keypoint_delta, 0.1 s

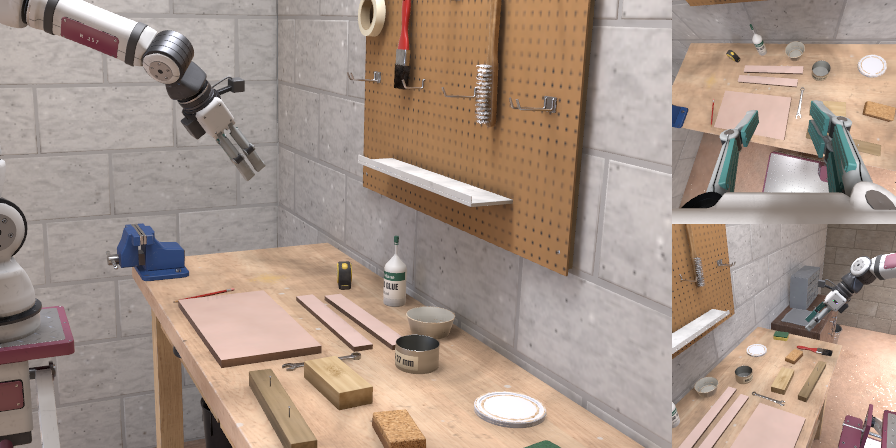R -171 259 1542, 44 78 45, 53 17 -83, 65. Camera 697, 0 24 97, 100 -1 0

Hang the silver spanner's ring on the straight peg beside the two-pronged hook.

R523538537526525454497503456
